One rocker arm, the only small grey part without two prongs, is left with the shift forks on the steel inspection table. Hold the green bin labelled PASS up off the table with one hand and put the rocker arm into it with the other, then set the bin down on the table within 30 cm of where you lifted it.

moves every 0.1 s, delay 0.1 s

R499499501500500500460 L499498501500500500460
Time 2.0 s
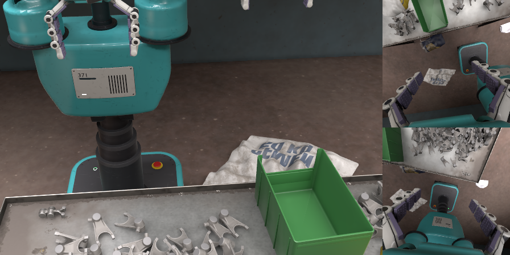C538 R456592426500600500400500491116e401510516 L541584462500600500400500491116e476506546

R496504500500496500460 L501502497499500500460
R491512498500490500460 L505508490498500500460
R485521496500484500460 L510516482497499500460
R481528494500480500460 L514520475496499499460
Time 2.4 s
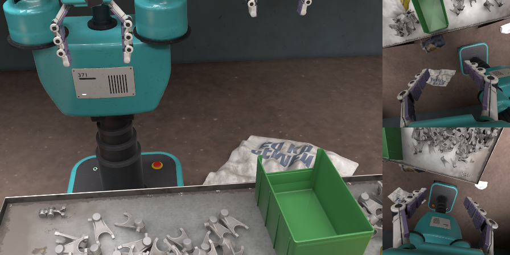C538 R454596426500600500401500483074e401510515 L543587460500600499400500491071e478506544

R478532493500477500470 L516523472495499499473
R478534494500476500500 L517524471495499499500
R477534494500475500500 L517525471495499499500
R477534494500475500500 L518525471495499499500
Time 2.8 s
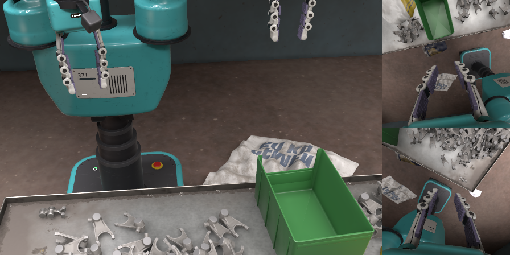C538 R448606423500600500409500459044e401511512 L549595451501600494401500490045e484507536

R477535493500474500500 L518525470495499499500
R477535493500474500500 L518525471495499499500
R477535493500474500500 L517525471494498499500
R477534493500475500500 L517525471494498499500
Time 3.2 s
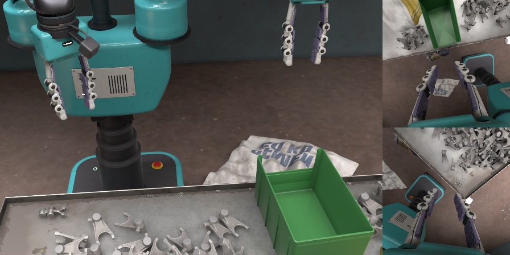C538 R442617420500600500422500437044e401512509 L554602442502599490401500489045e489508530

R477534493500475500500 L517524471494499500500
R477534493500475500500 L517524470495499500500
R477535493500475500500 L518525470495499500500
R477535493500475500500 L518525470495499499500
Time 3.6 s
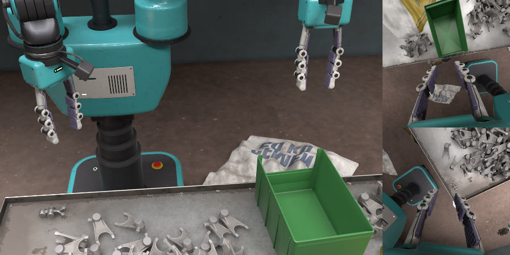C538 R435628418500600501442501418044e401514503 L560611433502599484401500487045e495511522

R477535493499474500500 L518525471495499499500
R477534493499474500500 L517524471495499499500
R477534493499474500500 L517525471495499499500
R478535493500475500500 L517525471494499499500
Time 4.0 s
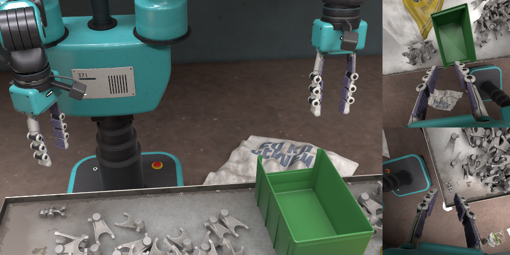C538 R428640415501600500467500405044e401518496 L567619424503598479401500486045e502516514

R480536494500475500500 L515527473494499499500
R484537495500475500500 L513529475494499499500
R488535497500476501500 L509529479495499499500
R492532499500478501500 L506528483496499499500
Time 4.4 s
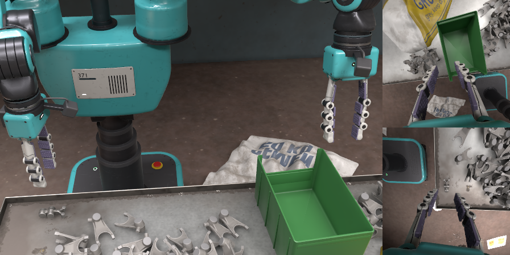C538 R422653412501600500498500400044e401525486 L572630414504596473401500485045e510524505

R495526500500483500500 L503524488497499499500
R497519501500487500500 L501518493497499500500
R499512501 L500510497
R499505501500496500500
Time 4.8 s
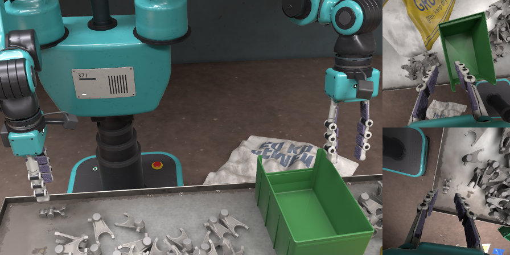C538 R421661412500600500515500401044e402529481 L573637411505595470401500484045e512527502

hold
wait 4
R499498501 L498497501
R499497501 L498496502
hold
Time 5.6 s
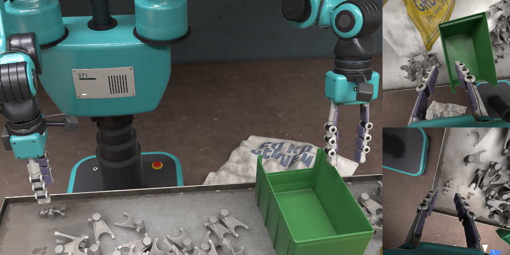C538 R421662412500600501516500401044e402529481 L573638411505595469401500484045e512528502

hold
R499498501
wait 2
R498509501500502500500 L500510496
R498520501499505500500 L500523491
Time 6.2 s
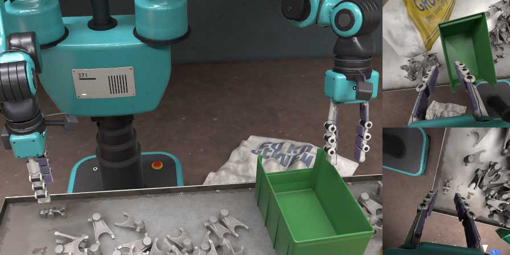C538 R421661412500600500516500401044e402529481 L573637411505595469401500484045e513528501

R497530501499506500500 L501536486
R498534500500506500500 L502542484
R498532500 L501540486
R499529501500502500500 L501536489
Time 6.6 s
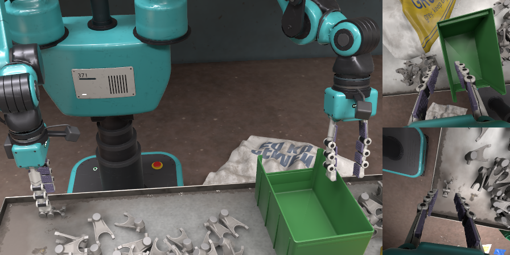C538 R420669412500600500511500401044e403534476 L574647407505595469401500484045e516533497

R499522501 L500527492
R499515501 L500518495
L499509497
L499503499
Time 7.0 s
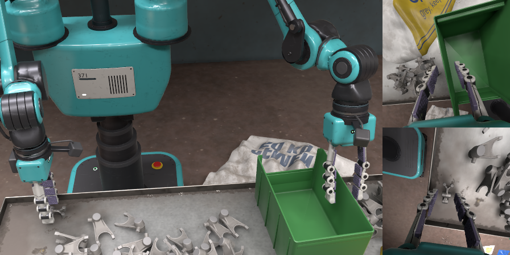C538 R420678412500600500509500400044e405540471 L575658404505595469401500484045e519541491

hold
R499499501
hold
hold
R499499501500500500460 L499498501501500499460
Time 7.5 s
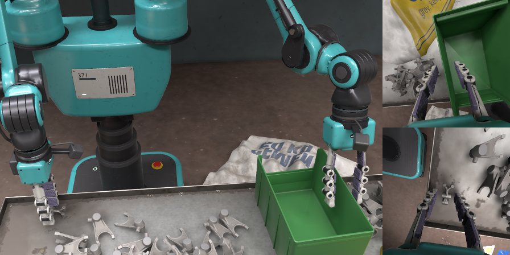C538 R420679412500600500509500400044e405540471 L575659403505595469401500484045e519541491

R499498501500500500460 L499498501501500499460
R499498501500500500460 L499498501500500500460
R499498501500500500460 L499498501500500500467
hold
